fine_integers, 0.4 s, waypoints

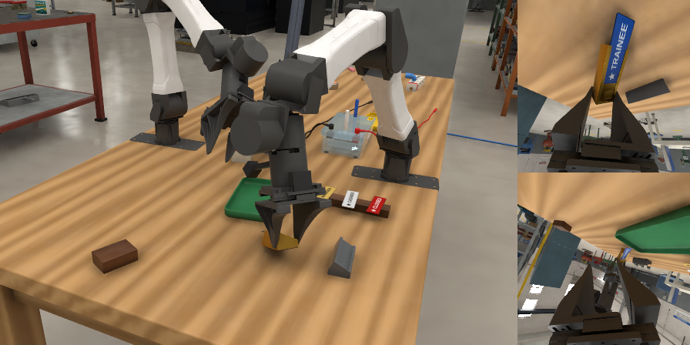R 313 -48 101, 79 26 -55, -57 65 -51, 42. L 493 141 48, 30 23 -92, -60 80 1, 36. Camera 1120 280 454, -87 -26 -41, -30 95 4
31336,-4797,10139,-10145,19082,-1920,4200,49287,14073,4785,-8701,26266,1808,3584

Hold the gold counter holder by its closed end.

31313,-4796,10082,-10161,19088,-1908,4199,49186,14019,5637,-8600,25924,1843,2584
